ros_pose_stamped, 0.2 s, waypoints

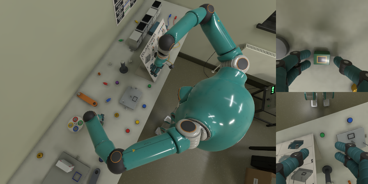R 371 11 285, 0 0 -100, 0 100 0, 50, tips 0 -34 146, 12 33 147, -12 33 147. L 476 487 23, -1 0 -100, 40 -92 0, 44, tips 0 31 145, 12 -30 147, -12 -30 147. Base. Camera 190 430 969, 24 -30 -92, -76 -66 2
right_pose: {position: {x: 0.3710, y: 0.0113, z: 0.2848}, orientation: {x: 0.000, y: -1.000, z: 0.000, w: 0.000}}
right_gripper: {position: 0.0499}
right_thumb: {thumb_x: 0.0000, thumb_y: -0.0343, thumb_z: 0.1456}
right_index: {index_x: 0.0115, index_y: 0.0327, index_z: 0.1468}
right_middle: {middle_x: -0.0115, middle_y: 0.0327, middle_z: 0.1468}
left_pose: {position: {x: 0.4761, y: 0.4873, z: 0.0231}, orientation: {x: 0.979, y: 0.203, z: -0.004, w: 0.001}}
left_gripper: {position: 0.0439}
left_thumb: {thumb_x: 0.0000, thumb_y: 0.0313, thumb_z: 0.1455}
left_index: {index_x: 0.0115, index_y: -0.0297, index_z: 0.1468}
left_middle: {middle_x: -0.0115, middle_y: -0.0297, middle_z: 0.1468}
base: {forward: 0.0000, left: 0.0000, turn_left: 0.000}

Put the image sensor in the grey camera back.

right_pose: {position: {x: 0.3708, y: 0.0114, z: 0.2850}, orientation: {x: 0.000, y: -1.000, z: 0.000, w: 0.000}}
right_gripper: {position: 0.0503}
right_thumb: {thumb_x: 0.0000, thumb_y: -0.0342, thumb_z: 0.1457}
right_index: {index_x: 0.0115, index_y: 0.0331, index_z: 0.1469}
right_middle: {middle_x: -0.0115, middle_y: 0.0331, middle_z: 0.1469}
left_pose: {position: {x: 0.4761, y: 0.4873, z: 0.0191}, orientation: {x: 0.979, y: 0.203, z: -0.003, w: 0.001}}
left_thumb: {thumb_x: 0.0000, thumb_y: 0.0313, thumb_z: 0.1459}
left_index: {index_x: 0.0115, index_y: -0.0295, index_z: 0.1470}
left_middle: {middle_x: -0.0115, middle_y: -0.0295, middle_z: 0.1470}
